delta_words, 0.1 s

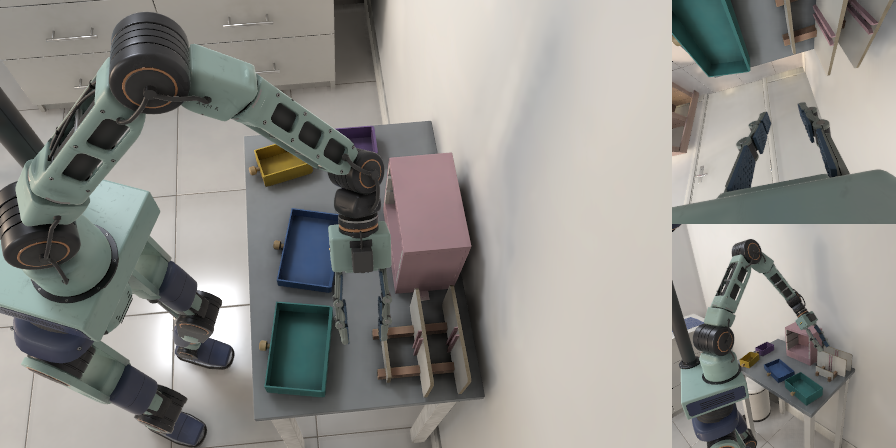R 35 1051 322, 5 74 -67, 100 1 9, 51. Base. Camera 2073, -1 90 44, 100 1 0

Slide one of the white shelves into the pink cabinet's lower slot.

R right 42 down 27 away 7 tipaway 0 close 22 B500500500
